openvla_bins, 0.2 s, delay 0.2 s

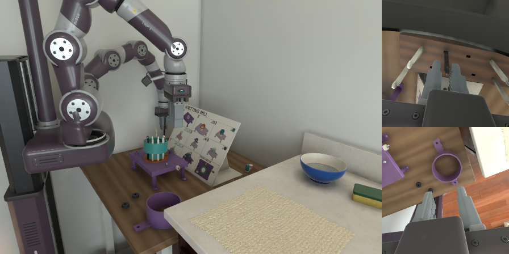R -48 -17 820, -2 95 32, 37 30 -88, 36. L -156 2 1497, -3 95 31, 81 -16 56, 16. Base. Camera 599, 1 -95 -32

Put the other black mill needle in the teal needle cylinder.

128 128 128 128 128 128 99 128 129 128 128 128 128 44 128 128 128
